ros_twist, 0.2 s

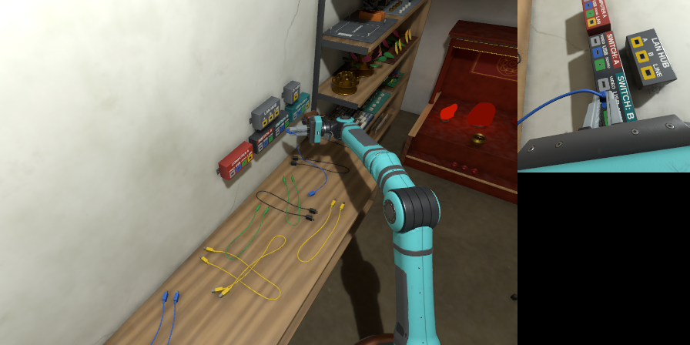R 875 -416 254, 71 70 -1, 1 0 100, 11. Camera 213 449 1037, 52 -51 -68, -73 -68 -6

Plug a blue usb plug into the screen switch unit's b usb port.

twist: {linear: {x: 0.015, y: 0.000, z: 0.007}, angular: {x: 0.00, y: -0.04, z: 0.00}}
gripper: {position: 0.000}
